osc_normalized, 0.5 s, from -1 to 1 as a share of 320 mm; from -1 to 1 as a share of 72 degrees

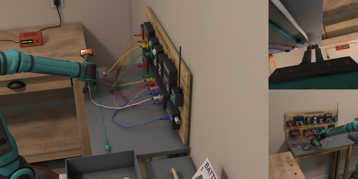R 363 458 35, -14 81 -57, -99 -17 0, 14. Camera 698 -1391 1088, -4 85 -52, 100 3 -3

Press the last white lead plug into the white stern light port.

[0.260, -0.172, 0.340, -0.003, -0.001, -0.368, 1.00]
